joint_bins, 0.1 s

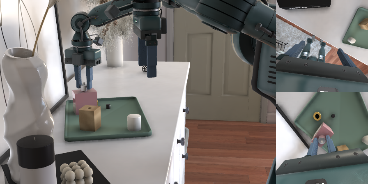R joints -58 142 18 56 -39 69 112, 551 -474 1060, 0 -2 -100, -86 51 -1, 28. L joints 117 7 -91 82 -64 96 -104, 415 -38 1217, 0 0 -100, 0 -100 0, 110. Torso joints 472. Base. Camera 598 1008 1467, -15 -95 -28, -99 16 -2

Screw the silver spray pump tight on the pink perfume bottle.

128 128 128 128 128 128 128 85 128 128 128 128 128 128 128 255 128 128 128 128
